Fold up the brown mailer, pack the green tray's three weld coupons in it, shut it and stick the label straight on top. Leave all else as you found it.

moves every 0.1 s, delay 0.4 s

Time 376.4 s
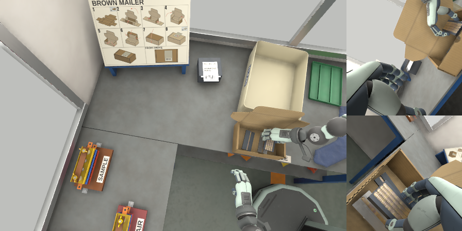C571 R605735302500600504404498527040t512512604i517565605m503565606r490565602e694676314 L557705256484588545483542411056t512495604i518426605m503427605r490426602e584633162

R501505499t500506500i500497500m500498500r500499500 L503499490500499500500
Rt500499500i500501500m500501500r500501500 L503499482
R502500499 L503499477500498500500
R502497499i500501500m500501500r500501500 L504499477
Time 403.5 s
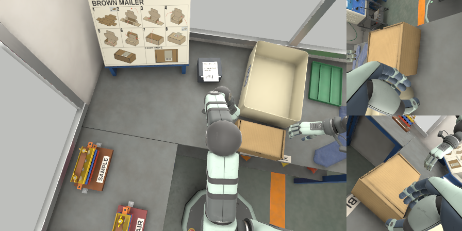C571 R630717303493599488403496525040t513513604i518565605m503566605r489566602e683655244 L558724335499590544428469563018t513474603i517445604m504442605r489441602e532629279

L497503522513512509500
L497503522512511509500
L497503522512511509500
L496502523513512508500
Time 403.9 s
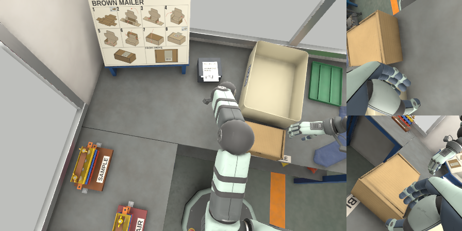C571 R630717303493599488403496525040t513513604i518565605m503566605r489566602e683655244 L557725345498580560446449567026t513480604i517442605m504441606r489441602e540631280

L496502523513512508500
L496503522512512509500
L496503522512512509500
L497502521512511508500
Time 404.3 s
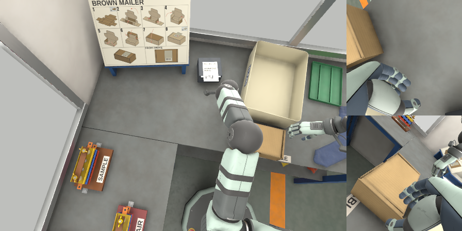C571 R630717303493599488403496525040t513513604i518565605m503566605r489566602e683655244 L555727358501566575468429563026t513480604i517442605m504441606r489441602e546636281

L498501512507506505500
L499500503503502502500
hold
hold
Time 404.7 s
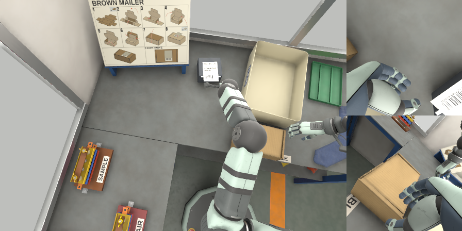C571 R630717303493599488403497525040t513513604i518565605m503566605r489566602e683655244 L554728367506554584487417554026t513480604i517442605m504441606r489441602e550642283

hold
hold
R499500499
R498500499
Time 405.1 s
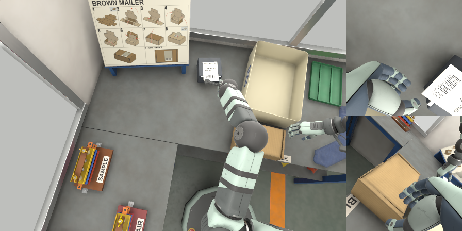C571 R630717303493599488403496525040t513513604i518565605m503566605r489566602e683655244 L554728369508550586491414550026t513480604i517442605m504441606r489441602e551643283

hold
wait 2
L493503502t500499500m500501499r500501500
L486507506500500499500i500501500
L483508509m500501500
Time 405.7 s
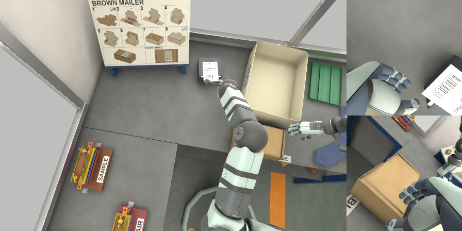C571 R629717303493599488403497525040t513513604i518565605m503566605r489566602e683656244 L554728369508550586491414551026t513480604i517442605m504441606r489441602e551643283

R499499499 L484507511
L487503513
L490501513
L494500508
